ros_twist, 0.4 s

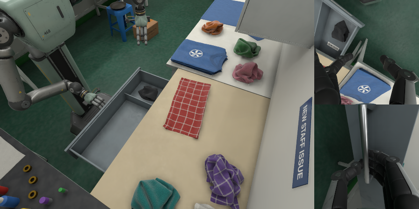R 374 -102 679, 90 0 -44, 44 3 90, 0, tips 0 -10 144, 23 5 146, 0 5 145, -23 4 146. L 435 353 960, 4 -8 -100, -50 86 -8, 60, tips 0 39 145, 23 -103 129, 0 -38 146, -23 -103 129. Base. Camera 1028 -470 1592, -32 50 -81, 87 48 -4

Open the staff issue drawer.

right_twist: {linear: {x: -0.021, y: 0.000, z: 0.000}, angular: {x: 0.00, y: 0.00, z: 0.00}}
right_gripper: {position: 0.000}
right_thumb: {thumb_x: 0.000, thumb_y: 0.000, thumb_z: 0.000}
right_index: {index_x: 0.000, index_y: 0.000, index_z: 0.000}
right_middle: {middle_x: 0.000, middle_y: 0.000, middle_z: 0.000}
right_ring: {ring_x: 0.000, ring_y: 0.000, ring_z: 0.000}
left_twist: {linear: {x: 0.000, y: 0.000, z: 0.000}, angular: {x: 0.00, y: 0.00, z: 0.00}}
left_gripper: {position: 0.060}
left_thumb: {thumb_x: 0.000, thumb_y: 0.000, thumb_z: 0.000}
left_index: {index_x: 0.000, index_y: 0.000, index_z: 0.000}
left_middle: {middle_x: 0.000, middle_y: 0.000, middle_z: 0.000}
left_ring: {ring_x: 0.000, ring_y: 0.000, ring_z: 0.000}
cmd_vel: {linear: {x: 0.000, y: 0.000}, angular: {z: 0.000}}
